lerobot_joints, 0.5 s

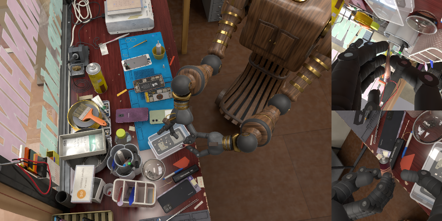R joints 58 -10 74 14 -98 106, 774 -61 213, 48 39 -78, 5 -91 -42, 38, tips 0 -28 129, 23 103 129, 0 27 131, -23 102 129. L joints 45 -10 74 44 -78 -113, 755 -35 173, 43 -80 -42, 70 58 -41, 2, tips 0 12 145, 23 -6 147, 0 -7 147, -23 -9 147. Torso joints 594. Camera 1149 167 1317, -36 -29 -89, -60 80 -2
{"right_j1.pos": 57.6, "right_j2.pos": -10.1, "right_j3.pos": 73.6, "right_j4.pos": 13.8, "right_j5.pos": -97.7, "right_j6.pos": 106.3, "right_grip.pos": 30, "right_thumb_x.pos": 0.0, "right_thumb_y.pos": -28.4, "right_thumb_z.pos": 129.1, "right_index_x.pos": 23.0, "right_index_y.pos": 102.7, "right_index_z.pos": 129.1, "right_middle_x.pos": 0.0, "right_middle_y.pos": 27.3, "right_middle_z.pos": 130.7, "right_ring_x.pos": -23.0, "right_ring_y.pos": 102.0, "right_ring_z.pos": 129.3, "left_j1.pos": 45.2, "left_j2.pos": -10.1, "left_j3.pos": 73.9, "left_j4.pos": 44.5, "left_j5.pos": -77.9, "left_j6.pos": -113.1, "left_grip.pos": 2, "left_thumb_x.pos": 0.0, "left_thumb_y.pos": 12.5, "left_thumb_z.pos": 144.6, "left_index_x.pos": 23.0, "left_index_y.pos": -6.2, "left_index_z.pos": 146.5, "left_middle_x.pos": 0.0, "left_middle_y.pos": -7.4, "left_middle_z.pos": 147.0, "left_ring_x.pos": -23.0, "left_ring_y.pos": -8.7, "left_ring_z.pos": 146.8, "t1.pos": 594.2}

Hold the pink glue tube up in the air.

{"right_j1.pos": 58.1, "right_j2.pos": -9.3, "right_j3.pos": 77.0, "right_j4.pos": 14.7, "right_j5.pos": -101.6, "right_j6.pos": 107.3, "right_grip.pos": 32, "right_thumb_x.pos": 0.0, "right_thumb_y.pos": -29.7, "right_thumb_z.pos": 129.2, "right_index_x.pos": 23.0, "right_index_y.pos": 102.7, "right_index_z.pos": 129.4, "right_middle_x.pos": 0.0, "right_middle_y.pos": 28.1, "right_middle_z.pos": 130.6, "right_ring_x.pos": -23.0, "right_ring_y.pos": 102.3, "right_ring_z.pos": 129.1, "left_j1.pos": 45.4, "left_j2.pos": -10.3, "left_j3.pos": 73.4, "left_j4.pos": 44.5, "left_j5.pos": -77.7, "left_j6.pos": -113.3, "left_grip.pos": 0, "left_thumb_x.pos": 0.0, "left_thumb_y.pos": 5.3, "left_thumb_z.pos": 141.4, "left_index_x.pos": 23.0, "left_index_y.pos": -2.6, "left_index_z.pos": 145.1, "left_middle_x.pos": 0.0, "left_middle_y.pos": -3.1, "left_middle_z.pos": 145.5, "left_ring_x.pos": -23.0, "left_ring_y.pos": -4.2, "left_ring_z.pos": 145.1, "t1.pos": 594.2}
